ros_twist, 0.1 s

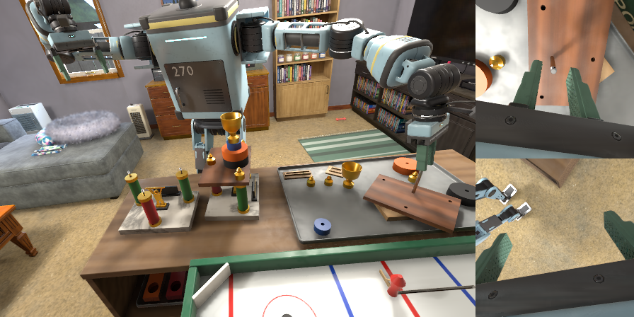R 361 -266 1200, 13 22 -97, 88 -47 1, 110. L 423 755 933, 13 16 -98, 75 -66 0, 30. Base. Camera 1020 423 1301, -82 -25 -52, -23 97 -10

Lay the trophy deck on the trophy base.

right_twist: {linear: {x: 0.000, y: 0.000, z: 0.000}, angular: {x: 0.00, y: 0.00, z: 0.00}}
right_gripper: {position: 0.110}
left_twist: {linear: {x: -0.001, y: 0.001, z: -0.119}, angular: {x: 0.00, y: 0.00, z: 0.00}}
left_gripper: {position: 0.030}
cmd_vel: {linear: {x: 0.000, y: 0.000}, angular: {z: 0.00}}
